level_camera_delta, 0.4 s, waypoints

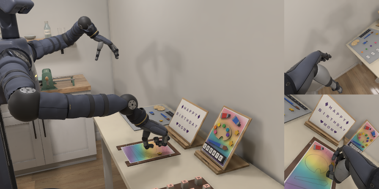R 36 477 860, 0 100 0, 96 0 27, 6, tips 18 32 105, 18 63 106, 7 43 72, -10 40 64, -21 39 57. L -209 215 1455, 0 100 0, -95 0 -30, 96, tips 15 12 123, 21 -106 124, 4 -106 125, -13 -107 122, -28 -104 102. Camera 495, -1 29 96, 100 4 0

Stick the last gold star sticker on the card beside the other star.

R490490588500499500504t500498502i499502502m500500503r500500502l500500503 L500500500
